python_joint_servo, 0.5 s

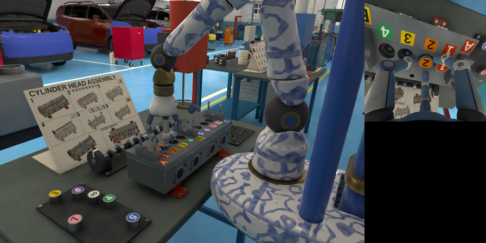R joints -27 8 -7 126 1 45 -56, 379 119 147, 0 0 -100, 25 97 0, 39, tips 0 -27 147, 24 14 147, -24 14 147. Torso joints 511. Base. Camera -86 712 507, 52 -77 -37, -82 -57 2
arm.servo_j([-0.470, 0.143, -0.121, 2.206, 0.021, 0.793, -0.979])
arm.gripper.move(0.039)
arm.move_thumb(0.000, -0.027, 0.147)
arm.move_index(0.024, 0.014, 0.147)
arm.move_middle(-0.024, 0.014, 0.147)
torso.move(0.511)
base.move(0.000, 0.000, 0.000)

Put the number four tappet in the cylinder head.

arm.servo_j([-0.569, 0.118, -0.060, 1.982, -0.054, 1.053, -0.635])
arm.gripper.move(0.043)
arm.move_thumb(0.000, -0.029, 0.147)
arm.move_index(0.026, 0.015, 0.147)
arm.move_middle(-0.026, 0.015, 0.147)
